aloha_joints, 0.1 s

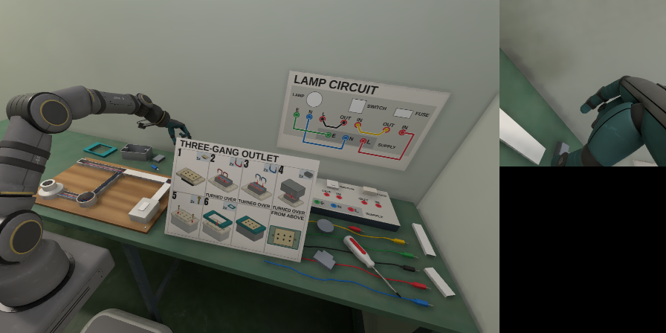R joints -14 42 -19 71 -33 42 28, 638 -89 117, -13 -48 -87, 97 -26 0, 39, tips 13 4 104, 13 75 105, 5 37 62. Torso joints 492. Base. Camera -103 -515 600, 80 15 -58, 24 -97 8
[-0.244, 0.733, -0.334, 1.240, -0.584, 0.737, 0.485, 0.48, 0.013, 0.004, 0.104, 0.013, 0.075, 0.105, 0.005, 0.037, 0.062, 0.492, 0.000, 0.000, 0.000]

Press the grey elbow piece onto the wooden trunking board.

[-0.034, 0.866, -0.309, 1.004, -0.384, 0.840, 0.575, 0.49, 0.013, 0.003, 0.104, 0.013, 0.075, 0.105, 0.005, 0.037, 0.063, 0.492, 0.000, 0.000, 0.000]
